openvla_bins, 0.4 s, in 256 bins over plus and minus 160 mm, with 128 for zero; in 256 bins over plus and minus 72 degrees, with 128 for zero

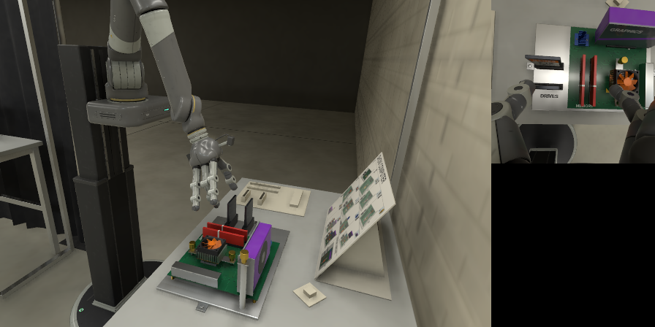R -67 88 920, 40 91 12, -32 26 -91, 119, tips 0 -73 176, 30 124 157, 0 69 178, -30 124 157. Base. Camera 566, 3 -94 -34

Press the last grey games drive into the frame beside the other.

117 85 100 130 130 122 255 128 122 129 128 128 128 128 137 128 128 128 128 128 128 128
